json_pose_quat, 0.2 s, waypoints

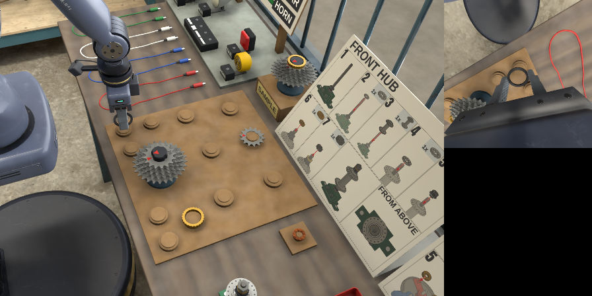R 329 -36 58, 0 1 -100, 19 98 1, 43. Base. Camera 213 -766 828, 30 56 -77, 92 -40 7
{"arm": {"position": [0.329, -0.036, 0.058], "rotation": [0.001, 0.093, 0.996, 0.003], "gripper": 0.043}, "base": [0.000, 0.000, 0.000]}

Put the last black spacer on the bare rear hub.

{"arm": {"position": [0.336, -0.063, 0.097], "rotation": [-0.001, 0.093, 0.996, 0.003], "gripper": 0.031}}
